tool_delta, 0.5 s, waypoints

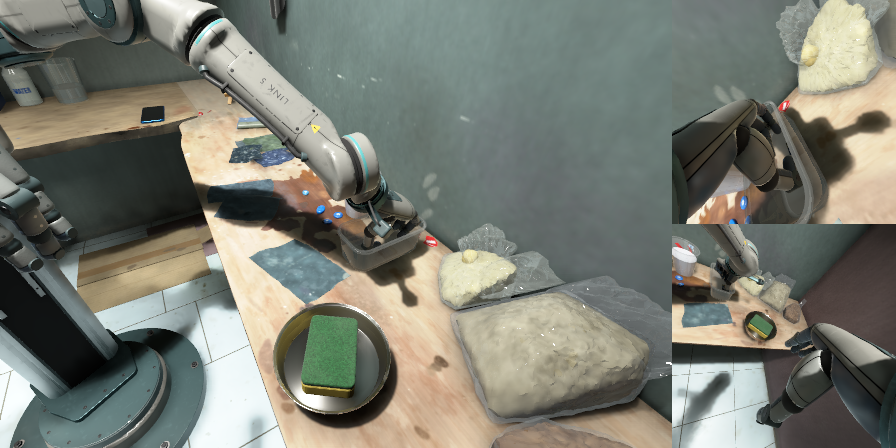R -268 162 194, 0 100 0, 99 0 -14, 93, tips 15 -10 122, 21 103 119, 4 105 123, -13 105 119, -28 101 98. L 103 396 439, -7 99 11, -86 0 -51, 19, tips 17 -21 105, 17 -75 105, 6 -36 85, -8 -30 75, -18 -33 66. Camera 422, 1 62 78, 100 -2 0

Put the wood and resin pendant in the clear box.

R500499500 L460523405500500500501t500500501i500500500m500499502r499498503l500500503
